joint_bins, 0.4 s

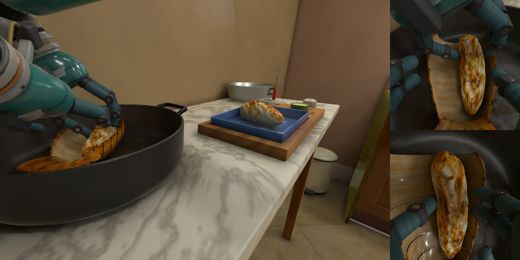R joints 103 31 -94 57 -87 99 -16, 564 -174 956, -9 -41 -91, -48 -78 40, 44, tips 0 -31 146, 12 30 147, -12 30 147. L joints 68 21 -57 106 18 -74 140, 522 -120 985, 72 -43 -54, -56 -82 -8, 84, tips 0 51 145, 12 -50 147, -12 -50 146. Torso joints 478. Base. Head -46 20. Camera 173 -67 1073, 65 -67 -34, -72 -70 0

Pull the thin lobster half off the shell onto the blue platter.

131 126 129 124 129 131 125 88 128 128 128 128 128 128 128 128 128 128 128 128 128 128 128 128 172 128 128 128 128 128 128 128 128 128 128 128 128 128 128 128
